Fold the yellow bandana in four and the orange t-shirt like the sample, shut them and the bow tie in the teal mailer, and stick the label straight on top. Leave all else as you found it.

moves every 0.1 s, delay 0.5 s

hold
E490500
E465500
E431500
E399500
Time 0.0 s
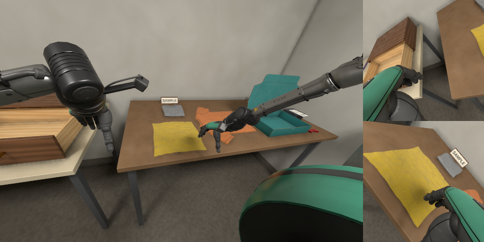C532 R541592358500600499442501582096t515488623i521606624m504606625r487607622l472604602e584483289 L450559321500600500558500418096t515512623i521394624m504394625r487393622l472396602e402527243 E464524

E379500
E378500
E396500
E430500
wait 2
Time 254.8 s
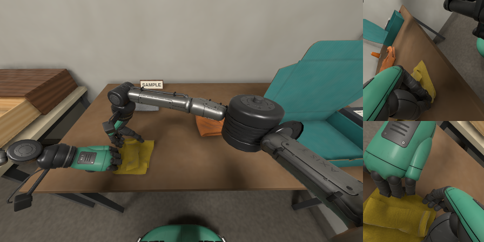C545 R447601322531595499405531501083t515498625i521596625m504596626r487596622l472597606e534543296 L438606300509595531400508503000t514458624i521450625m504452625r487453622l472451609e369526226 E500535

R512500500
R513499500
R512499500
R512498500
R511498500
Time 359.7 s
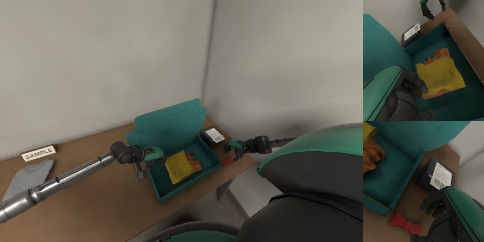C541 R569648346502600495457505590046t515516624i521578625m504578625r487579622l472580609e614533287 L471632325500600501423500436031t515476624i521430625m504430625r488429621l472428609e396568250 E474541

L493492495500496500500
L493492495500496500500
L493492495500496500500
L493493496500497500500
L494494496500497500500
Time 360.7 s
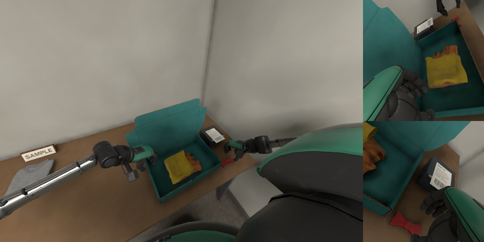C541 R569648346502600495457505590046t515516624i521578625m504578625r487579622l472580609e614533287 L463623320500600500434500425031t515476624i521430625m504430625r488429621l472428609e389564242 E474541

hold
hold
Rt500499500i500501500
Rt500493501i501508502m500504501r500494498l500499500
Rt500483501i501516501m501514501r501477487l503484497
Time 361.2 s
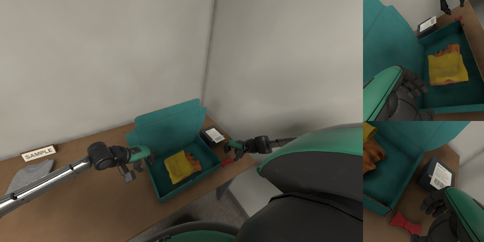C541 R569648346502600495457505590046t515516624i521578625m504578625r487579622l472580609e614533287 L461621319500600500437500423031t515476624i521430625m504430625r488429621l472428609e387563240 E474541

Rt500476499i502524499m502523501r502465468l506464482
Rt500478498i502517498m502523499r502470454l506460460
Ri502511498m501516499r502484461l503475458
Ri501505499r501496479l500495471
Rl500501490
Rr500500495l501501495
R500501500t500510502i500495501m500494500l501500496
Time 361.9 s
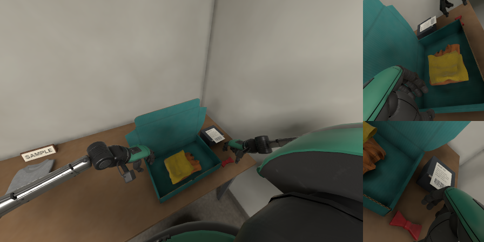C541 R569648346502600495457505590085t515497625i522599626m505595627r489548600l477553600e614533287 L461621319500600500437500423031t515476624i521430625m504430625r488429621l472428609e387563240 E474541

R500503500t500515502i500490501m500489500
R500505501t500515501i500489500m500489500l500500499
R500506501501500500500t500510500m500489500
R499506501t500509499i500493499m500488500
R499507501t500511500i500489500m500488500
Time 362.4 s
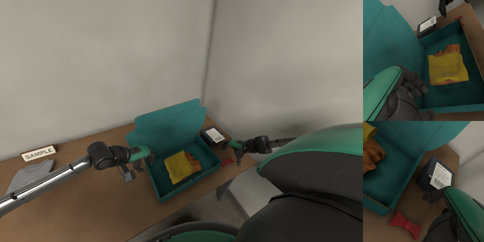C541 R569648346502600495457505590096t515488623i524604625m506606626r490540568l479539562e614533287 L461621319500600500436500423031t515476624i521430625m504430625r488429621l472428609e387563240 E474541

R500509502t500511500i500488500m500488500
R500510502501500500500t500504500i500489500m500493500
R500510501t500502500i500495500m500495500
R500510501t500502500i500497500m500496500
R500510500i500498500
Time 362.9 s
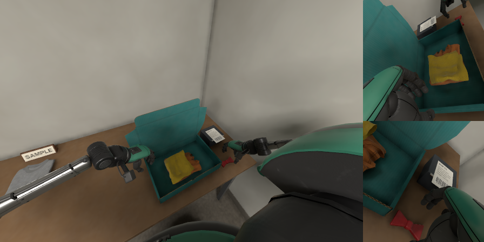C541 R568651347502600496457505590066t515508624i524589625m506588626r490540566l479539560e613535288 L461621319500600500436500423031t515476624i521430625m504430625r488429621l472428609e387563240 E474541

R499511500t501513498i500493499m500493498r500501498l500501498
R500510500t500501500i500499500m500498500r500501500l501500500
R500510500i500501500m500501500
R500510501r500500501l500500501
R499510500
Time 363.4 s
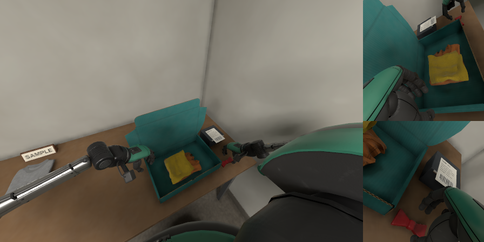C541 R568656348502600497457504590047t515516625i524577626m506577626r490540566l479539560e612538290 L461621319500600500437500423031t515476624i521430625m504430625r488429621l472428609e387563240 E474541

R500509500
R500507500
R500506500
R500505500
R500504500
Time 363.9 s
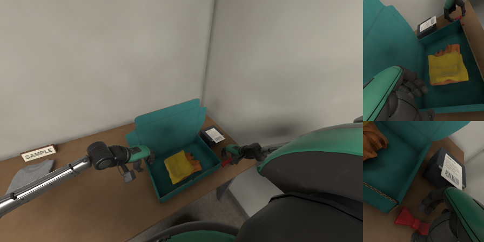C541 R568661348502600497457504590043t515518625i524576625m506576625r490540566l479539560e610542293 L461621319500600500437500423031t515476624i521430625m504430625r488429621l472428609e387563240 E474541

hold
hold
hold
R500500500501500501500
hold
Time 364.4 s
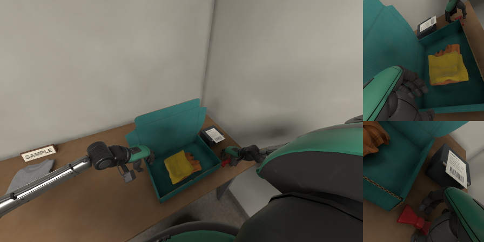C541 R568665348502600497457504590044t515517625i524576625m506576625r490540566l479539560e609544294 L461621319500600500437500423031t515476624i521430625m504430625r488429621l472428609e387563240 E474541

R501500499502500501500
R500500500502500501500
R501501499502500501500
R500501500503500501500
R500501499503500501500
R499500499502500502500
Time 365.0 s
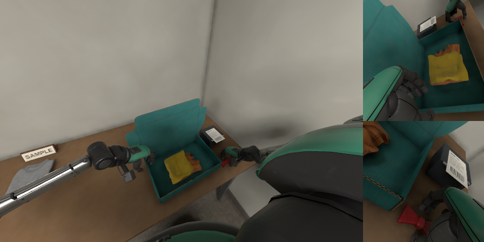C541 R568665348501600497457503590044t515517625i524576625m506576625r490540566l479539560e609545294 L461621319500600500437500423031t515476624i521430625m504430625r488429621l472428609e387563240 E474541

R500500500502500501500
hold
hold
hold
Rt500507500i500495500m500495500
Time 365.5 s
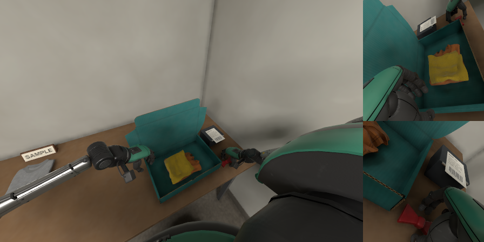C541 R569666348500600502457498590044t515517625i524576625m506576625r490540566l479539560e609545294 L461621319500600500437500423031t515476624i521430625m504430625r488429621l472428609e387563240 E474541

hold
Ri500495500m500495500
Rt500505500i500495500m500495500
Rt500505500i500495500m500495500
Rt500505500i500495500m500495500
Rt500505500i500495500m501495500
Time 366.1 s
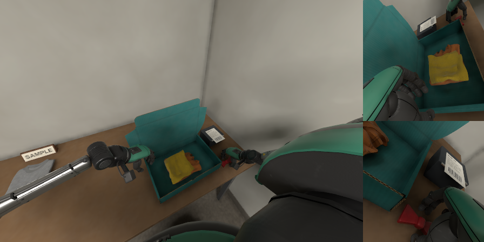C541 R569666348499600504457496590042t515518625i524575625m506576625r490540566l479539560e609546294 L461621319500600500437500423031t515476624i521430625m504430625r488429621l472428609e387563240 E474541

Rt500505500i500495500m501495500
Rt500505500i500495500m500495500
Rt500505500i500495500m500495500
Rt500505500i500495500m500495500
Rt500506500i500494500m500495500
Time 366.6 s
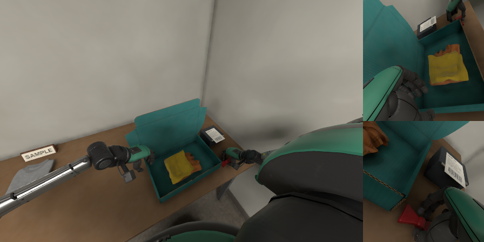C541 R568666348499600504457496590024t515528625i524567625m506567625r490540566l479539560e609546294 L461621319500600500437500423031t515476624i521430625m504430625r488429621l472428609e387563240 E474541

Rt500506500i500494500m500494500
Rt500507500i500494500m500494500
Rt500508499i500493499m500494499
Rt500510499i500492499m500493499
Rt500505498i499492498m500492499
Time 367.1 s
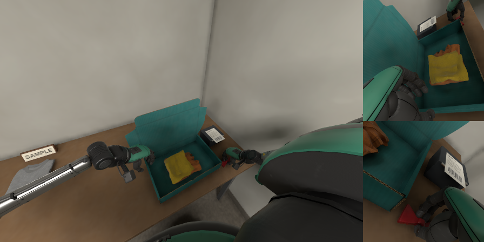C541 R568666348499600504457496590010t515534625i524559626m507560626r490540566l479539560e609546294 L461621319500600500437500423031t515476624i521430625m504430625r488429621l472428609e387563240 E474541

hold
Rt501513497i498493498m499493497
Rt501519495i497493497m498492495r500500498l500500498
Rt502523494i497491497m498491495r500500497l501500497
hold
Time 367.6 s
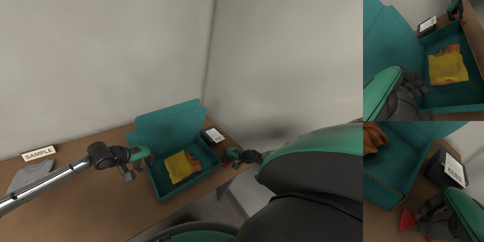C541 R569666348499600504457496590002t515537626i525553626m507555627r490540566l479539560e609546294 L461621319500600500437500423031t515476624i521430625m504430625r488429621l472428609e387563240 E474541

Rt502522493r500500497l501501497
Rm499490495r500500497
Rl500500498
Rr500500497l500500498
Rl500500498
